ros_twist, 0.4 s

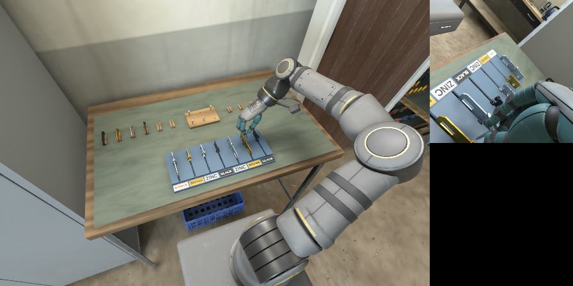R 407 -113 100, 0 2 -100, -1 100 2, 2, tips 13 33 104, 20 50 105, 6 44 105. Base. Camera 10 134 623, 58 -20 -79, -32 -95 0

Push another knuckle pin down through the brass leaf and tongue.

twist: {linear: {x: 0.007, y: 0.003, z: -0.026}, angular: {x: 0.07, y: 0.01, z: 0.00}}
gripper: {position: 0.000}
thumb: {thumb_x: 0.000, thumb_y: 0.000, thumb_z: 0.000}
index: {index_x: 0.000, index_y: 0.000, index_z: 0.000}
middle: {middle_x: 0.000, middle_y: 0.000, middle_z: 0.000}
cmd_vel: {linear: {x: 0.000, y: 0.000}, angular: {z: 0.000}}
